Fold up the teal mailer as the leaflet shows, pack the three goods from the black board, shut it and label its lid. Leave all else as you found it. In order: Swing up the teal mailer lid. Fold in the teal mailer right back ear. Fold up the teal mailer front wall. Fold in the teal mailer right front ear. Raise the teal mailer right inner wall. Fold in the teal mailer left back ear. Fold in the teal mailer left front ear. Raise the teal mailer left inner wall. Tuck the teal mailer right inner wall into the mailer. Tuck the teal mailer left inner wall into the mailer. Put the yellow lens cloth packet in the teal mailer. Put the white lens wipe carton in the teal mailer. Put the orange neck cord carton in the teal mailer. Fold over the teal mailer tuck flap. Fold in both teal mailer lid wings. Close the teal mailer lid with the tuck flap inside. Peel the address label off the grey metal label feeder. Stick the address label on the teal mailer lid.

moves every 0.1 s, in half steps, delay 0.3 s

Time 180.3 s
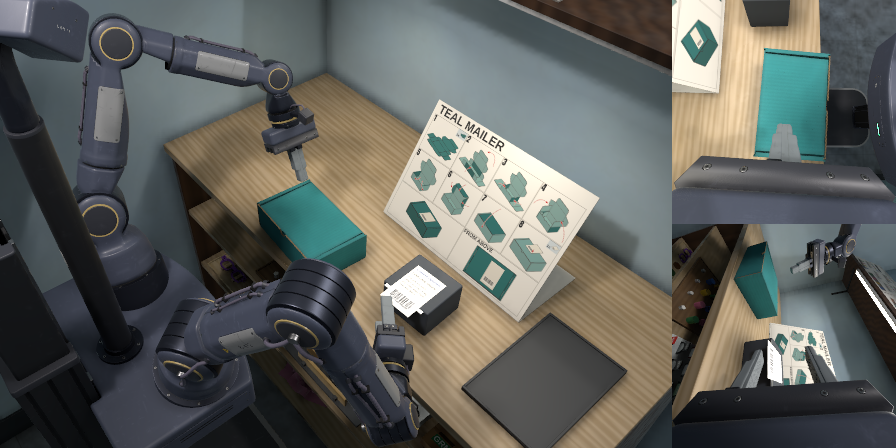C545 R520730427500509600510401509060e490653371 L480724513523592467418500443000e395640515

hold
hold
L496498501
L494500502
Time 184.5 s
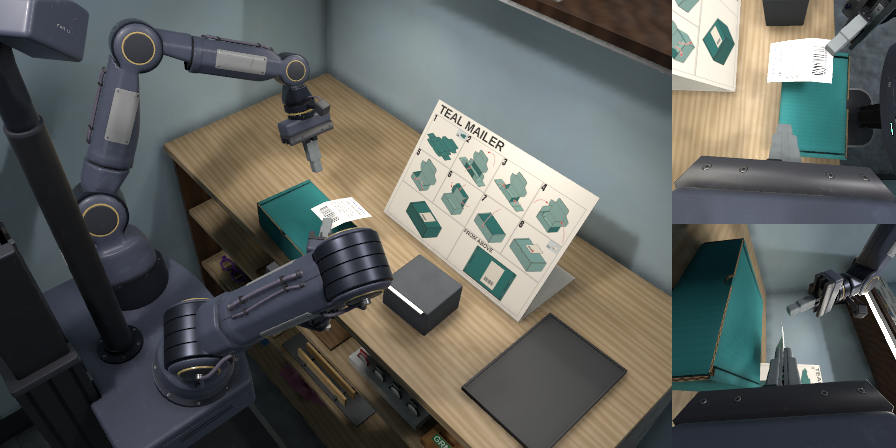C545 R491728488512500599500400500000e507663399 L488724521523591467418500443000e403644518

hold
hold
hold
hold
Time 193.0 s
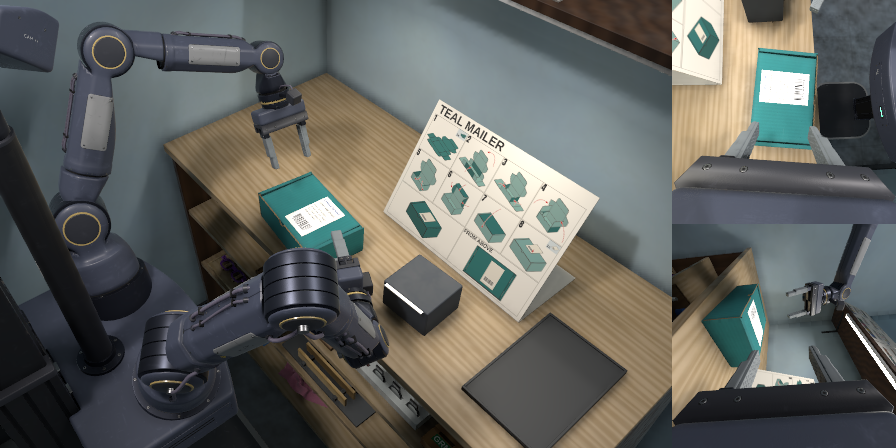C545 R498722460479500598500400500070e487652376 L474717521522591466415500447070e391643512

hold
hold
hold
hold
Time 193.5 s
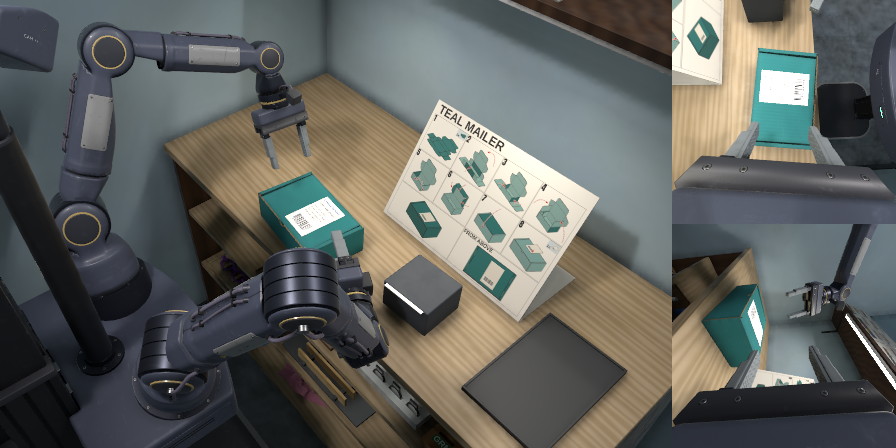C545 R498722460479500598500400500070e487652376 L474718521522591466415500447070e391643512

done
